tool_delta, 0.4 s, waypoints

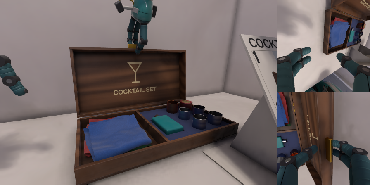R -10 -39 506, -18 88 44, -35 -47 81, 30, tips 0 -22 144, 12 24 146, -12 24 146. L -245 76 219, 56 79 23, 73 -61 31, 59, tips 0 39 145, 12 -38 147, -12 -37 147. Base. Head -14 14. Camera 226, 0 25 97, 100 0 0

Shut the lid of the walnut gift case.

R500483483510500500508t500495502i500501500m500503501 L500500500500500500501t500500500i500500500m500500500 B500500500
